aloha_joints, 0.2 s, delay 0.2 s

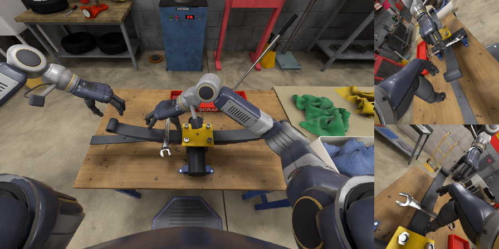R joints 20 57 -68 98 77 -70 -24, 396 89 189, 0 17 -99, 1 99 17, 96, tips 16 -11 123, 24 105 125, 6 101 125, -10 40 66, -21 39 60. L joints 74 89 -84 89 122 -80 -66, 436 290 230, 0 0 -100, -17 99 0, 58, tips 15 -10 125, 23 -84 125, 7 -83 125, -10 -41 66, -21 -39 59. Torso joints 595. Base. Head 0 56. Camera 105 2 644, 56 0 -83, 0 -100 0
[1.284, 1.545, -1.464, 1.561, 2.127, -1.393, -1.149, 0.61, 0.015, -0.010, 0.125, 0.023, -0.084, 0.125, 0.007, -0.083, 0.125, -0.010, -0.041, 0.066, -0.021, -0.039, 0.059, 0.351, 1.003, -1.186, 1.714, 1.340, -1.220, -0.418, 1.00, 0.016, -0.011, 0.123, 0.024, 0.105, 0.125, 0.006, 0.101, 0.125, -0.010, 0.040, 0.066, -0.021, 0.039, 0.060, 0.595, 0.000, 0.000, 0.000, 0.002, 0.978]

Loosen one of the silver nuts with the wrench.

[1.284, 1.545, -1.464, 1.561, 2.127, -1.393, -1.149, 0.64, 0.015, -0.001, 0.125, 0.020, -0.094, 0.126, 0.005, -0.063, 0.114, -0.010, -0.041, 0.066, -0.021, -0.039, 0.059, 0.351, 1.003, -1.186, 1.714, 1.340, -1.220, -0.418, 1.00, 0.015, -0.012, 0.123, 0.024, 0.106, 0.124, 0.007, 0.106, 0.125, -0.010, 0.040, 0.066, -0.021, 0.039, 0.059, 0.595, 0.000, 0.000, 0.000, 0.001, 0.978]
